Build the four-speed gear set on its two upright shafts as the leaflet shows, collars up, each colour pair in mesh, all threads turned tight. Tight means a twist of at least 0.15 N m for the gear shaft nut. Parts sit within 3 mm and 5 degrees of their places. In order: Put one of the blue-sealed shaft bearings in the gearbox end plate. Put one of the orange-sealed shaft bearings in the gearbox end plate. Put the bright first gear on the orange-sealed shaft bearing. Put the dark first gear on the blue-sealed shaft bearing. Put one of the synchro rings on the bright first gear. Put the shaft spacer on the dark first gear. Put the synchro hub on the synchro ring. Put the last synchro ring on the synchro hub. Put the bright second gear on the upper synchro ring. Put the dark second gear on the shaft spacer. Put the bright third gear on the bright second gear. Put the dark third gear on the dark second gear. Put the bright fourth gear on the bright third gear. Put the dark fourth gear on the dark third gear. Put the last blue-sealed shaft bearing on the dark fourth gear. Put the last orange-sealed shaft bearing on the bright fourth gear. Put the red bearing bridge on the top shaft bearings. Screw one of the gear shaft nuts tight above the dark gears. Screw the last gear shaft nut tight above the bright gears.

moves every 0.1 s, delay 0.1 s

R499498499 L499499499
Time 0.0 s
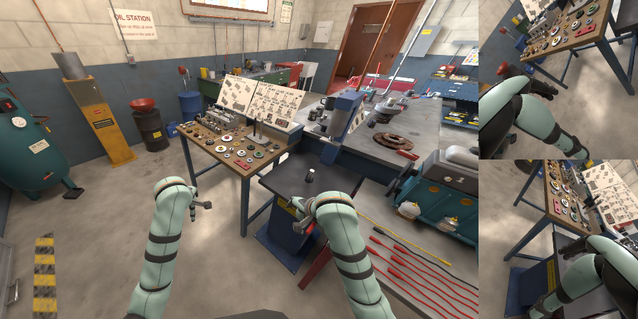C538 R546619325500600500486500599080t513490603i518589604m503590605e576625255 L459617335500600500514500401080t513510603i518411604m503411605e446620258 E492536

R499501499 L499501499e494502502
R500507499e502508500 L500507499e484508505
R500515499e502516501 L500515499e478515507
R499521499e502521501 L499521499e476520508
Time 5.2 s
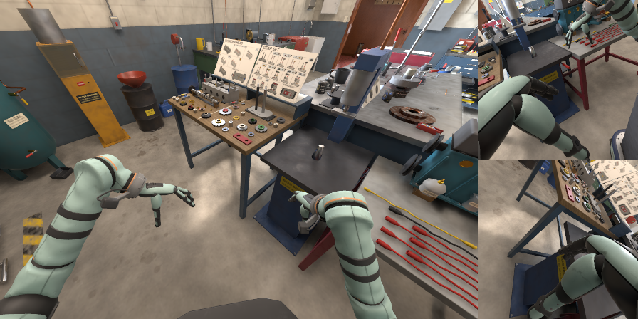C543 R547616313500600500486500599080t513490603i518589604m503590605e576624247 L455603306530587461421500439080t513510603i518411604m503411605e396604255 E492536

B516514489
B520517486
R499498499 B524520483
B527522480
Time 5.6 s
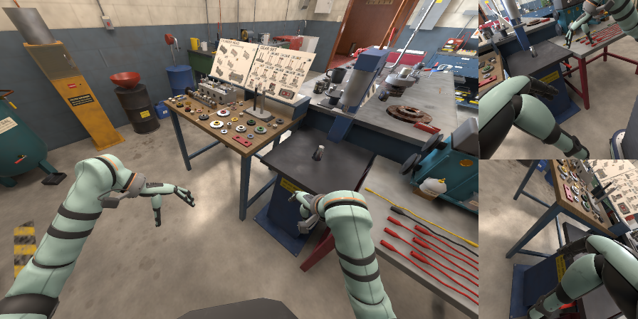C543 R547616313500600500486500599080t513490603i518589604m503590605e576624247 L455603306530587461421500439080t513510603i518411604m503411605e396604256 E492536

B530525478
B533528476
B537530474
B540532472
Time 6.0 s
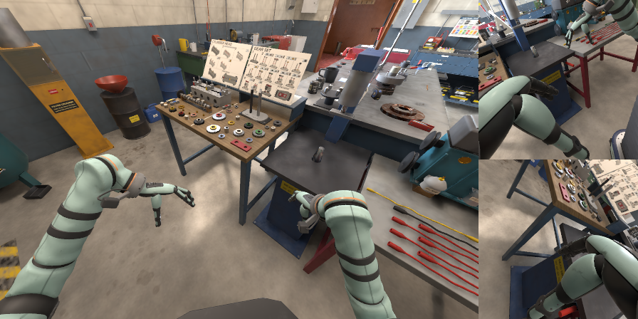C543 R547616313500600499486501599080t513490603i518589604m503590605e575624247 L455603306530587461421500439080t513510603i518411604m503411605e395604257 E492536

B542534471
B544536469
B547538467
B549540465
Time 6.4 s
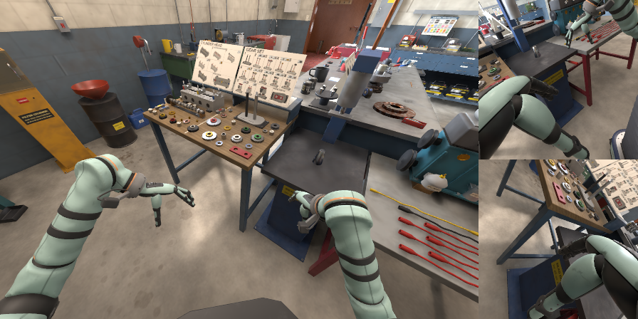C543 R547616313500600499486501599080t513490603i518589604m503590605e575624247 L455603306531587461421500439080t513510603i518411604m503411605e395604257 E492536

B551541464
B553542463
B555543462
B556544461
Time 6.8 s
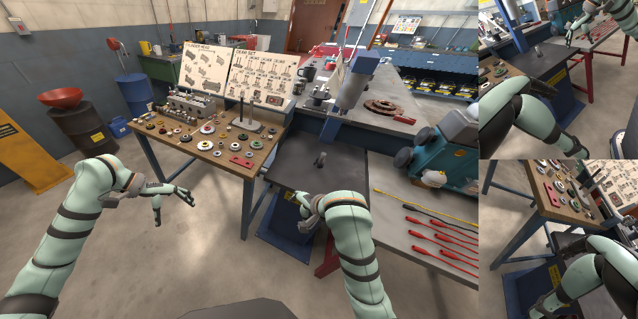C543 R548616313500600500486501599080t513490603i518589604m503590605e575624248 L455603306531587461421500439080t513510603i518411604m503411605e395604258 E492536

B556545460
B556545460
B557545460
B558546459
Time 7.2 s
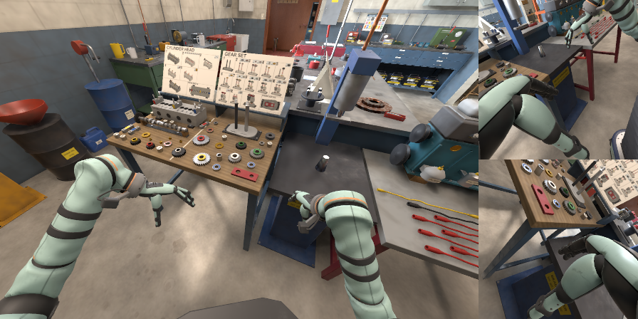C543 R548616313500600499486501599080t513490603i518589604m503590605e575624247 L455603305531587461421500439080t513510603i518411604m503411605e395604258 E492536

B558546459
B557545460
B556545461
L502498499500500500500 B555545461
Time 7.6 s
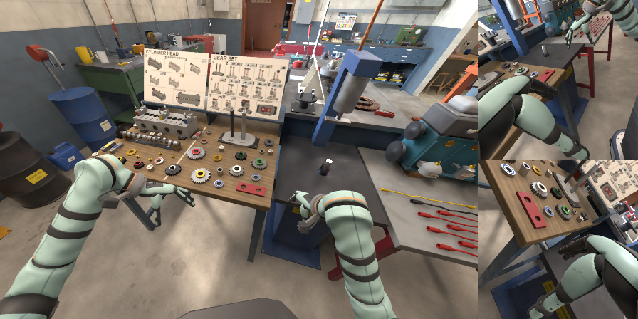C543 R548616313500600499486501599080t513490603i518589604m503590605e575624247 L455604305531587461421500439080t513510603i518411604m503411605e395604257 E492536

B554543461
B553542462
B552541464
B550540465
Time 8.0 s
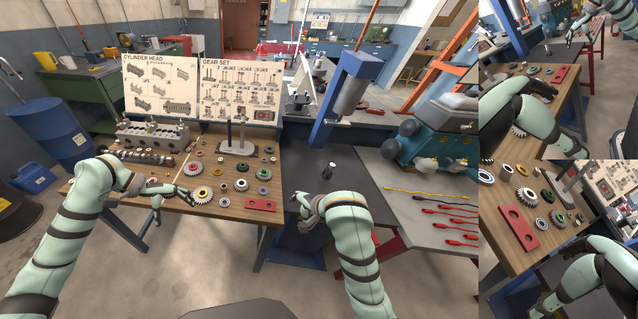C543 R548616313500600499486501599080t513490603i518589604m503590605e576624247 L455603305531587461421500439080t513510603i518411604m503411605e395604257 E492536

B548539466
L501498498 B545537468
B543535470
B540532472
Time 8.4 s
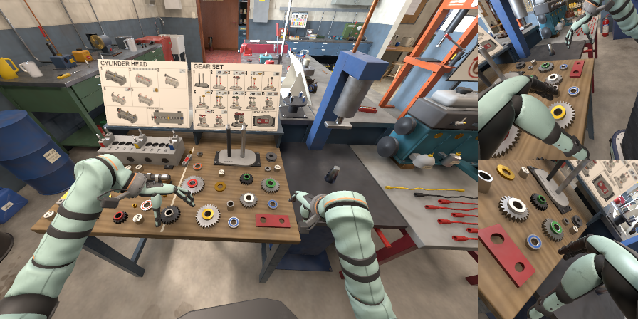C543 R548616313500600499486501599080t513490603i518589604m503590605e576624246 L455604305531587461421500439080t513510603i518411604m503411605e396604256 E492536

B537530474
B534528476
B531526477
B528523480
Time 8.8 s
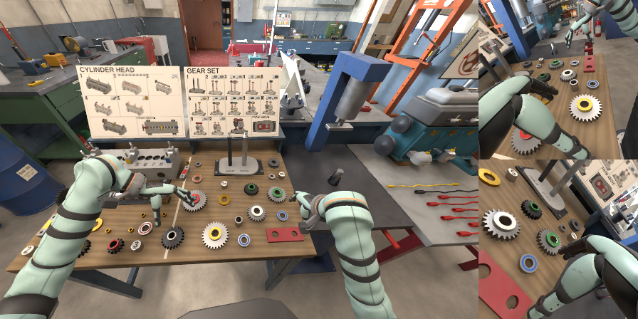C543 R548616313500600499486501599080t513490603i518589604m503590605e577624246 L455603305531587460421500439080t513510603i518411604m503411605e396604255 E492536

B525520483
B521517485
B517514487
B514512490
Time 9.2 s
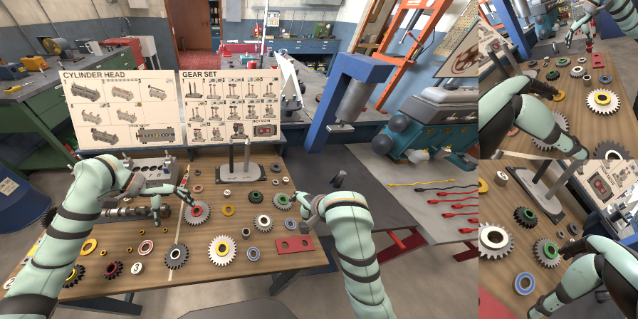C543 R548616313500600499486501599080t513490603i518589604m503590605e577623245 L455604305531587460421500439080t513510603i518411604m503411605e397604254 E492536

B510509493
B506505496
hold
hold
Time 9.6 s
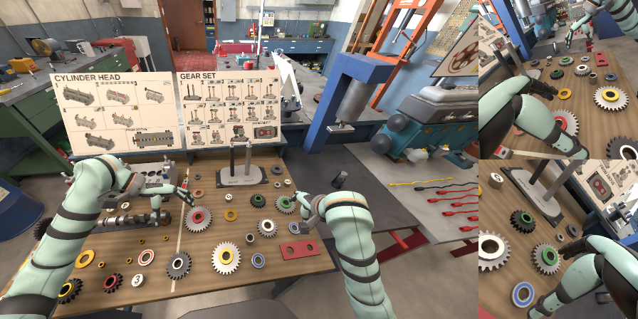C543 R548616313500600499486501599080t513490603i518589604m503590605e578623245 L455604305531587460421500439080t513510603i518411604m503411605e398604253 E492536

hold
hold
hold
E501501
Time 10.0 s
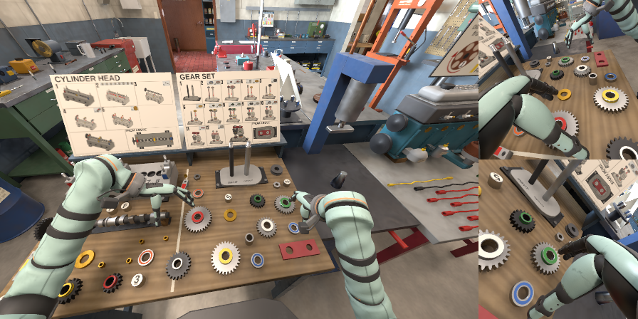C543 R547616313500600499486501599080t513490603i518589604m503590605e577624246 L455603305531587461421500439080t513510603i518411604m503411605e397604253 E492536

E510508
E524518
E530523
E523517
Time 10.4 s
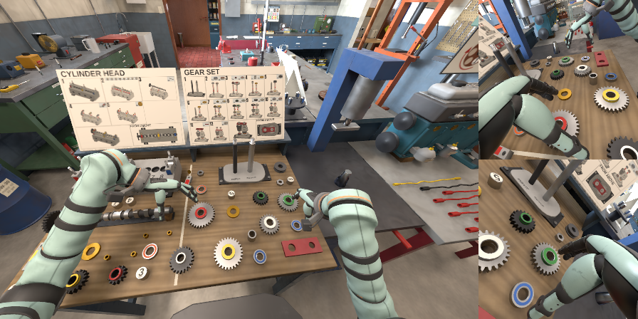C546 R552615311500600499492501600080t513490603i518589604m503590605e578623242 L460602308528587459418500443080t513510603i518411604m503411605e399603259 E495539

hold
hold
hold
hold
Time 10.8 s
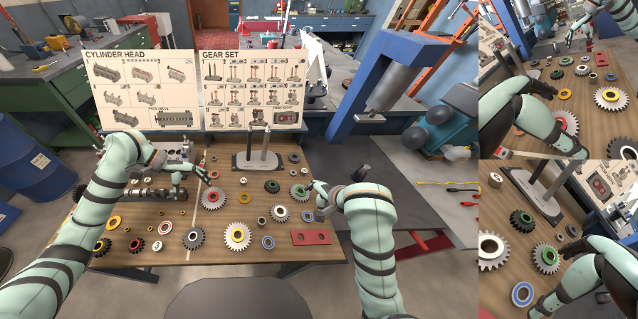C548 R557614308500600499498501600080t513490603i518589604m503590605e579622237 L465601311526587457414500449080t513510603i518411604m503411605e401602266 E499541

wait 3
Ri499500500m500493500
Ri497500500m500474495
Ri496500500m501455478
Ri496500500m502457461
Rm501474464
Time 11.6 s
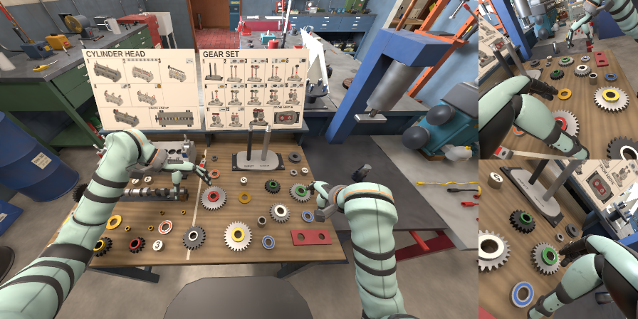C548 R557614308500600499498501600068t513490603i515589604m505553593e579622237 L465601311526587457414500449080t513510603i518411604m503411605e401602266 E499541

Rm500493481
Rm501498492
hold
hold
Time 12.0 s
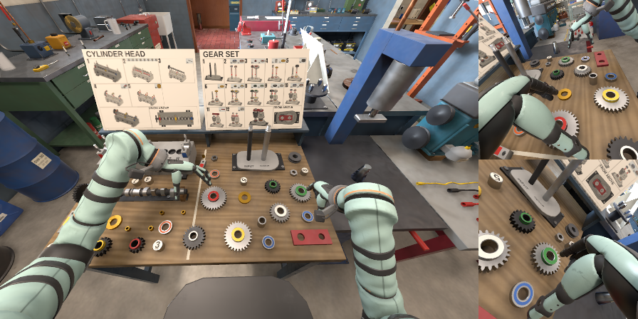C548 R557614308500600499498501600060t513489603i513588604m505537564e579622237 L465601311526587457414500449080t513510603i518411604m503411605e401602266 E499541

Rm500500499 Li499500500m500507500
Li497500500m500525495
Li496500500m501545478
Li496500500m502543461
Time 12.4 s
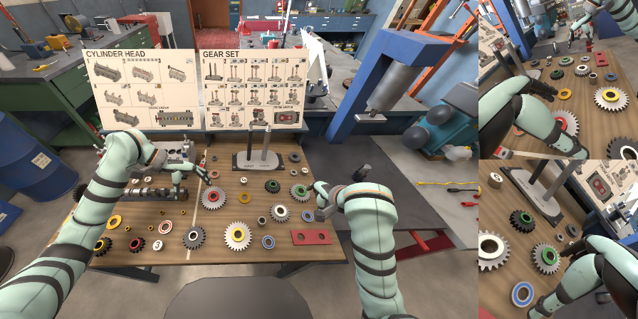C548 R557614308500600499498501600060t513489603i513588604m505537562e579622237 L465601311526587457414500449078t513510603i516411604m504428603e401602266 E499541

Li498500500m500526465
Lm500509482
Lm501502494
Lm501501496
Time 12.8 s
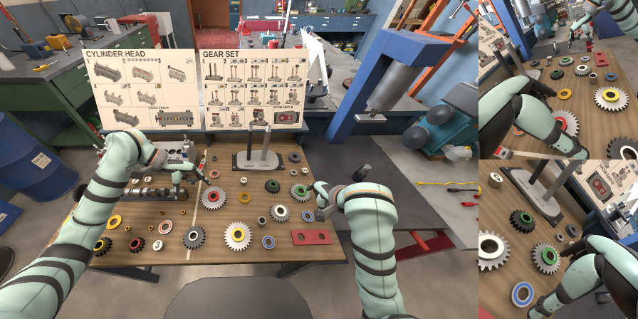C548 R557614308500600499498501600060t513489603i513588604m505537562e579622237 L465601311526587457414500449060t513511603i513411604m505463566e401602266 E499541

Le496497501
Lm500500498e481484502
L500498499e468469503
Le465460504
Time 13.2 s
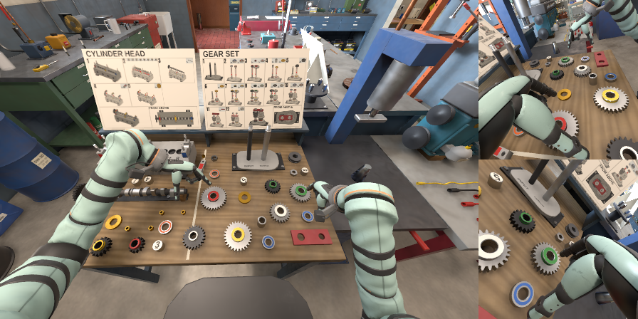C549 R557614308500600499498501600060t513489603i513588604m505537562e579621237 L465601311526587457414500449060t513511603i513411604m505464563e393595267 E499541

Le468456505
L500499499e472454506
Le478453507
Le483453507
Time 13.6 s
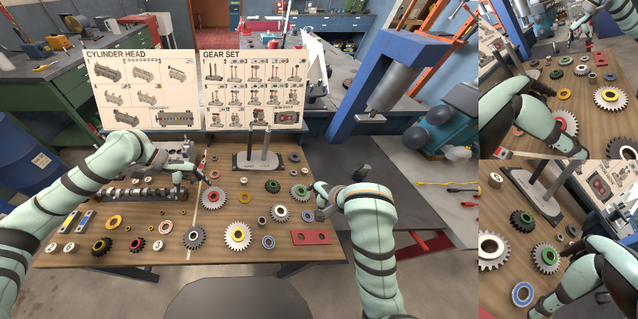C548 R557614308500600499498501600060t513489603i513588604m505537562e579622238 L465602311525587457414500449060t513511603i513411604m505464563e381575270 E499541

Le488452507
Le493456507
Le497459507
Le500464507
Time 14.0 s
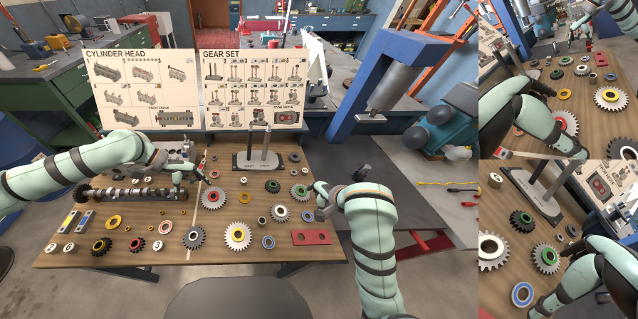C548 R557614308500600499498501600060t513489603i513588604m505537562e579622237 L465602311526587457414500449060t513511603i513411604m505464563e378556273 E499541

hold
Le501493502
hold
hold
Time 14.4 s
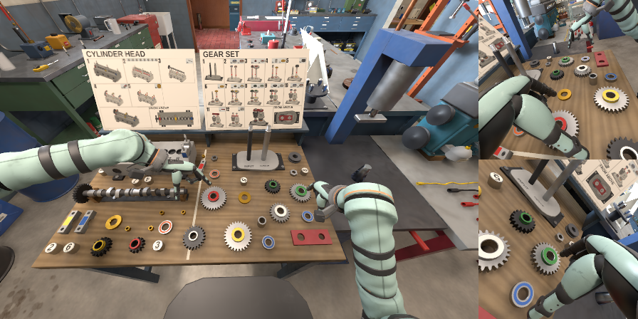C548 R557614308500600499498501600060t513489603i513588604m505537562e579622237 L465602311526587457414500448060t513511603i513411604m505464563e378550274 E499541

hold
R498493501500496506500t500505501i500494501 L510502491500501500500t500495501i499505501
R496487504499492512500t500511501i500489501 L521506482500502500500t500489501i499511501
R494487506499491514500t500512501i500488500 L529509475500503500500t500488501i500511501
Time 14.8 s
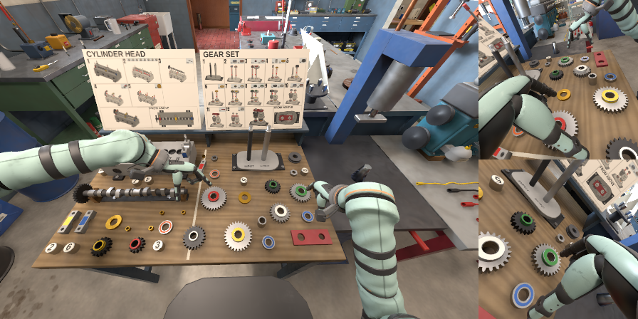C548 R556612309494600499494501600055t513492604i513583606m505537562e580621240 L468603309526587457414500449056t513508604i513414605m505464563e379551275 E499541

R493489508499491514500t500511500i500492499 L535511470500504500500t500487500i500512500
R492489509498491514500t500506500i500499500 L538512469500504500500t500495501i500505501m500500499
R491488508497491514500t501519499i501485500m500500498e502496516 L540512471500504500500t501483500i501517500m500500498
R491488508497491513500t500504500i500496500m499500500 L542514475500504500500t500499500i500501500m500499500
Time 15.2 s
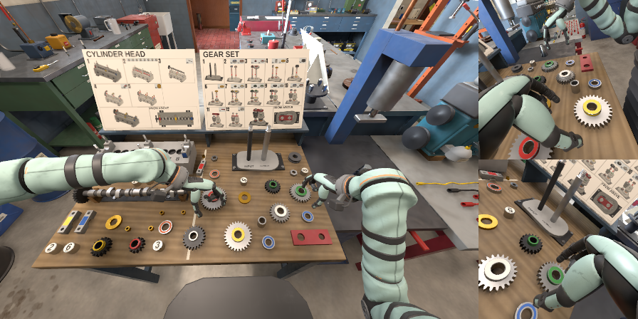C548 R552607312474596494480501598038t513505604i513574606m505537562e582619246 L483608296523586455411500454037t513495605i513427606m505464562e386555283 E499541

R492488508497491513500t501513499i501486498m500500499 L543515480500504500500t500487499i501512499m500500499
R492488508497492513500t499492500i499508499m500500501 L545515486501504500500t499504499i499495499m500500501
R492489507497493512500 L546515492501503500500
R496493504498495508500 L543514497500503499500
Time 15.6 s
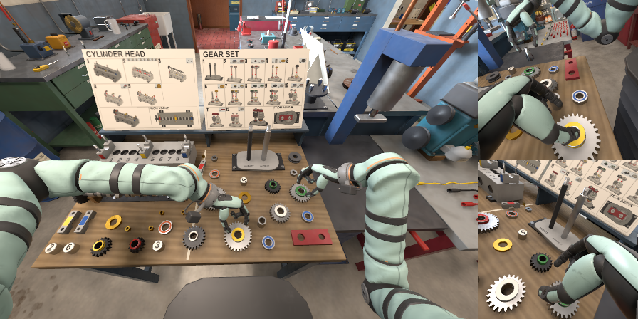C548 R548603316457589484467501594027t513512605i513567605m505537562e584616252 L502616289519587454408499460026t513488605i513434605m505463562e403563294 E499541

R499496500t500496500 L538512500500503499500i500497500
L529509501501502500500
L520506501
R499499499 L510503500
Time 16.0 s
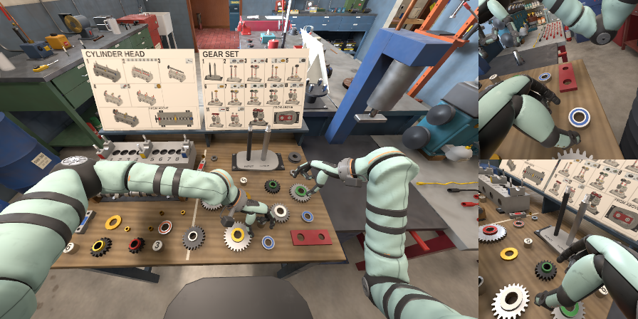C549 R547601316453586482464500593037t513505605i512573605m505537562e584616252 L517621289517586453407499464033t512492604i513429605m505463562e417569298 E499541

L502500500
hold
hold
hold
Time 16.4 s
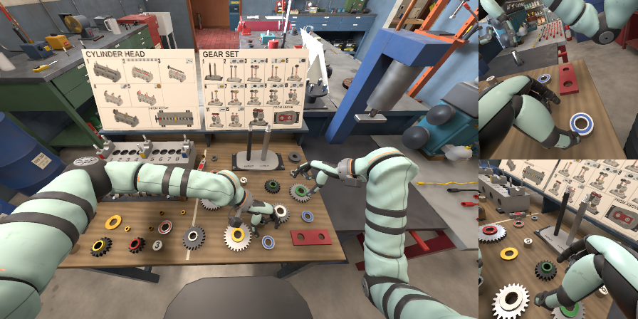C548 R547602316453586482464500593037t513505605i512573605m505537562e584616252 L519622289518587453407500464033t512492604i513429605m505463562e418569298 E499541

hold
R499498498 L499498499
R499497498 L498498499
hold
hold
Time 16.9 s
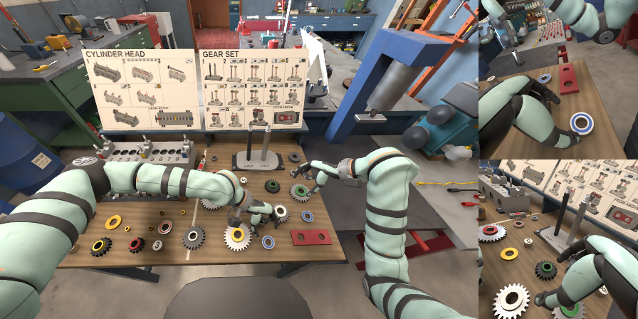C548 R547601316453586482464500593037t513505605i512573605m505537562e584616252 L519622289518587454407500464033t512492604i513429605m505463562e417569298 E499541

hold
L501505496
L502512493500501500500
L502513492
L502511492
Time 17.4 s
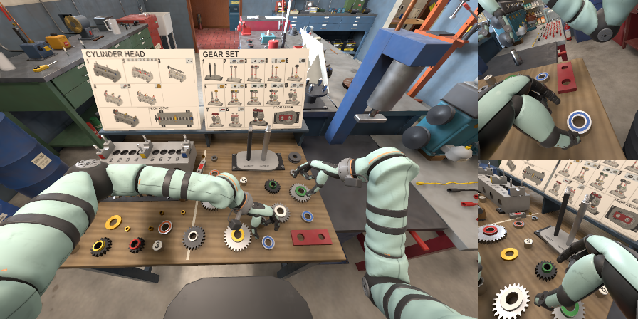C548 R547601316453586482464500593037t513505605i512573605m505537562e584616253 L519625287517587453406500465033t512492604i513429605m505463562e418572298 E499541

L502510493
L502508494
L501507494
L501506495
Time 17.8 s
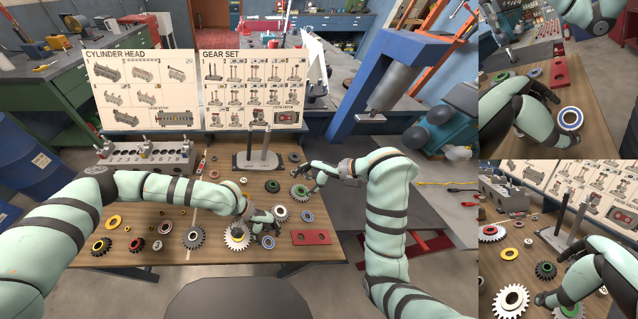C548 R547601316453586482464500593037t513505605i512573605m505537562e584616253 L520630285517587453406500465033t512492604i513429605m505463562e419576297 E499541

L500503496
hold
L499499499
hold
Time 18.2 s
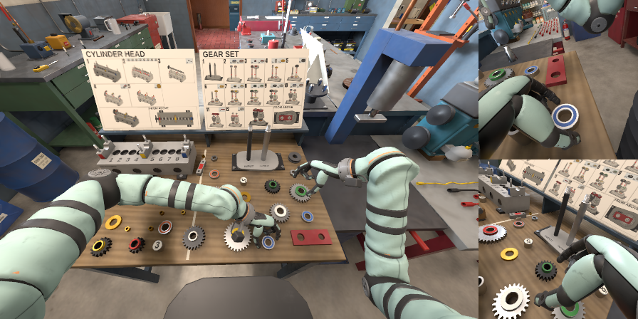C548 R547601316453586482464500593037t513505605i512573605m505537562e584616253 L521632284517587453406500465033t512492604i513429605m505463562e420577296 E499541

Lt500496500i500503500
Lt500490500i500509500
Lt500487500i500512500
L500499499t500497500i500503500
Lt501492499i501508499m500500498
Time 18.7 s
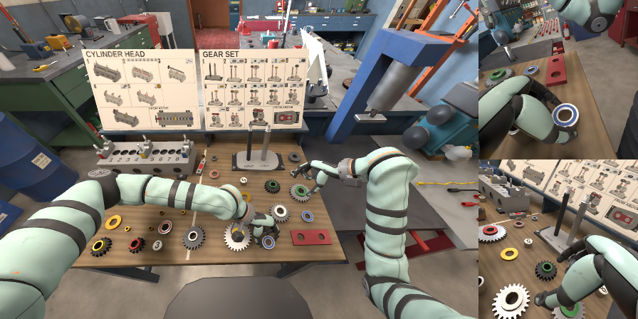C548 R547601316453586482464500593037t513505605i512573605m505537562e584616253 L521632284517587453406500465022t512485605i512436605m505463562e420577296 E499541

Lt502485497i502515497m500500497
Lt502481495i502519495
Lm500500497
Lt501479495i502520495
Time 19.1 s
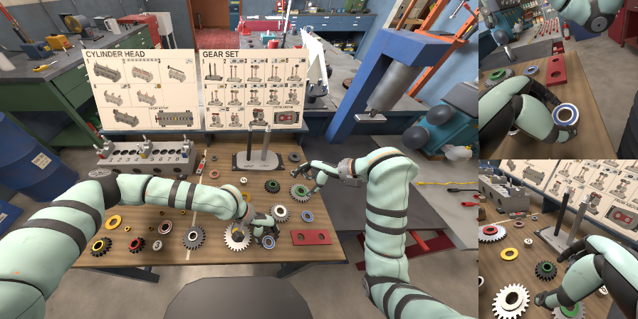C548 R547601316453586482464500593037t513505605i512573605m505537562e584616253 L521632284517587453406500465020t513483604i513438605m505463559e420577296 E499541

Lm500500497
hold
hold
Lm500500498
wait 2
L499488500m500500498
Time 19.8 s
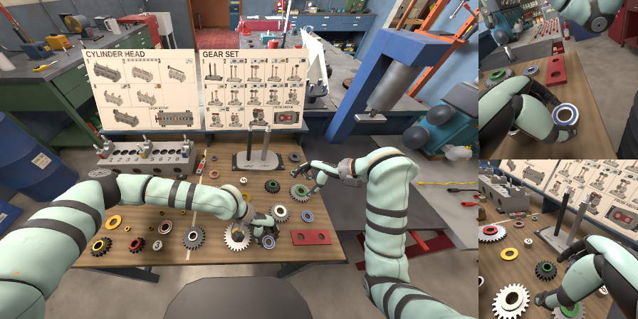C548 R547601316453586482464500593037t513505605i512573605m505537562e584616253 L521632284517587453406500465020t513483604i512438605m505463555e420577296 E499541

L499478503500499499500
L498475509500496499500
L496473516500491500500
L494471526500487500500
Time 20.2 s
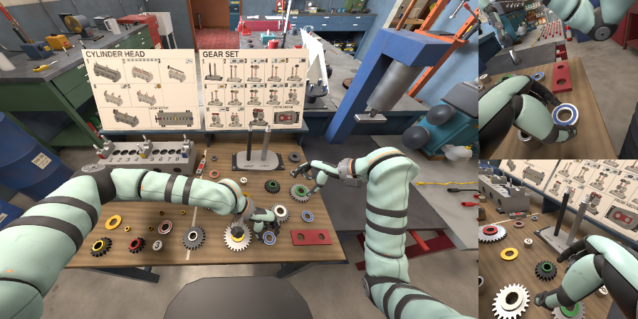C548 R547601316453586482464500593037t513505605i512573605m505537562e584616253 L520623287520587454408500460020t513483604i512438605m505463553e417571298 E499541

L493469535500484500500
L492469538500482500500
L492469538500482500500
L493469538500482500500
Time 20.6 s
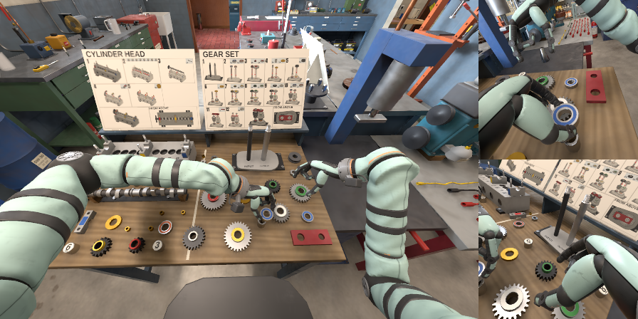C549 R547601316453586482464500593037t513505605i512573605m505537562e584616252 L518610303531587460421500439020t513483604i512438605m505463553e412562299 E499541

L493468538500482500500
L493468538500482500500
L493469538500482500500
L493469538501482500500
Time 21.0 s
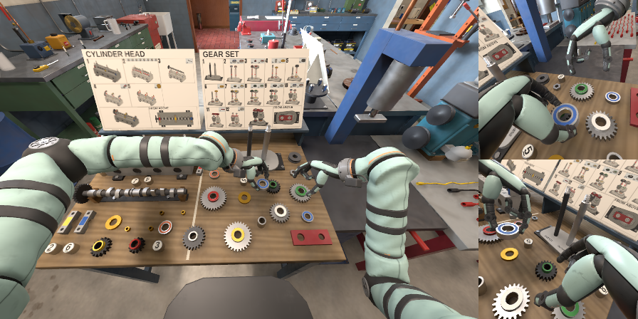C549 R547601316453586482464500593037t513505605i512573605m505537562e584616252 L515597321540586470441499419020t513483604i512438605m505463553e411553300 E499541

L492469538501482500500
L493471538500482500500
L493473540500482500500
L493478541501482500500
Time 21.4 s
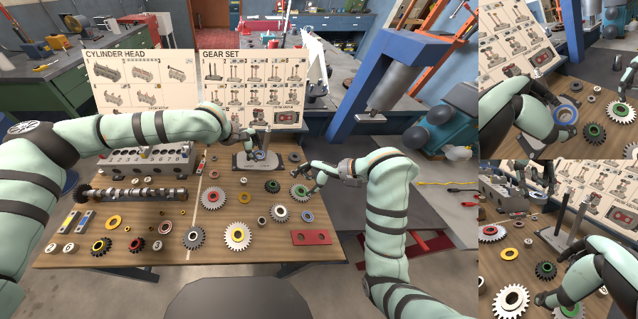C549 R547601316453586482464500593037t513505605i512573605m505537562e584616252 L512584339547586482465499406020t513483604i512438605m505463553e413544301 E499541

L493484542501482500500e513487504
L493489541501483500500
L493493538501484500500
L494497531501487500500
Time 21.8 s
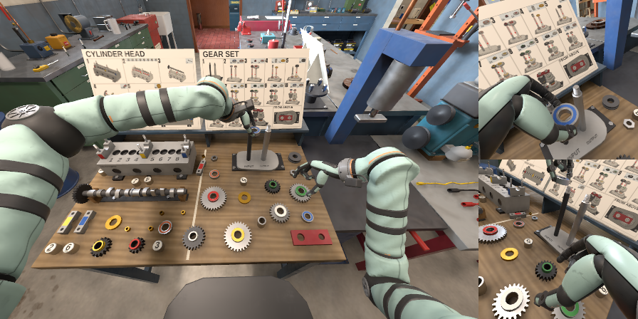C549 R547601316453586482464500593037t513505605i512573605m505537562e584616252 L509578358550586495491499400020t513483604i512438605m505463553e419540303 E499541

L496499521501491501500
L498499510
L499499502
Lt500480495m500499499
